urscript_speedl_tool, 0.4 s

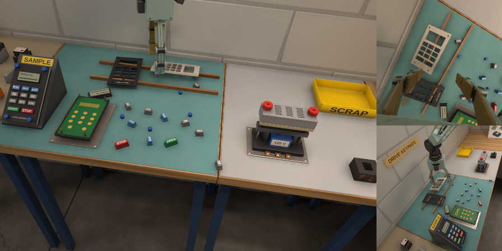R -73 573 909, -1 100 -2, 23 -2 -97, 115. Camera 669, 5 70 71, 100 -6 0

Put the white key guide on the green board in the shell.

speedl(in_tool([0.167, -0.108, 0.043, 0.00, 0.01, 0.71]), a=5)
rq_move(88)
